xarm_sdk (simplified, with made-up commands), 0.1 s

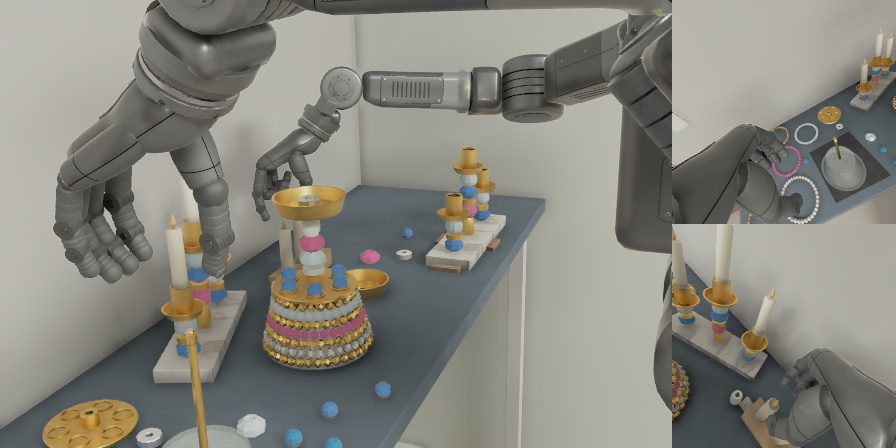R 610 -226 135, -8 18 -98, 92 38 0, 25, tips 15 18 124, 15 74 126, 6 43 74, -10 40 66, -22 39 60. L 328 435 336, 0 -20 -98, -100 0 0, 47, tips 15 -16 124, 21 -78 126, 4 -78 125, -12 -78 122, -27 -80 109. Base. Camera 13 841 518, 40 -86 -32, -91 -41 -5
right.set_servo_cartesian([610.3, -225.9, 134.8, -179.9, -11.5, 112.4])
right.set_gripper_position(226)
right.move_thumb(15.2, 18.4, 124.2)
right.move_index(15.0, 74.5, 125.7)
right.move_middle(6.3, 43.3, 74.5)
right.move_ring(-10.2, 40.1, 66.2)
right.move_little(-21.6, 39.3, 59.6)
left.set_servo_cartesian([328.2, 434.7, 336.1, -179.8, -11.4, -90.1])
left.set_gripper_position(420)
left.move_thumb(15.3, -15.7, 124.3)
left.move_index(20.9, -78.2, 125.5)
left.move_middle(4.1, -78.1, 125.4)
left.move_ring(-12.4, -78.3, 121.7)
left.move_little(-27.4, -80.3, 109.3)
base.move(0.0, 0.0, 0.0)

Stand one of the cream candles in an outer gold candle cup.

right.set_servo_cartesian([607.9, -225.6, 109.8, -179.8, -11.4, 112.9])
right.set_gripper_position(75)
right.move_thumb(15.2, 30.3, 124.2)
right.move_index(15.5, 61.3, 125.7)
right.move_middle(6.3, 43.3, 74.6)
right.move_ring(-10.5, 40.2, 65.7)
right.move_little(-21.3, 39.3, 59.5)
left.set_servo_cartesian([328.3, 434.7, 336.1, -179.7, -11.4, -90.1])
left.set_gripper_position(422)
left.move_thumb(15.4, -15.5, 124.3)
left.move_index(20.9, -78.4, 125.6)
left.move_middle(4.1, -78.2, 125.3)
left.move_ring(-12.4, -78.1, 121.7)
left.move_little(-27.4, -80.1, 109.3)
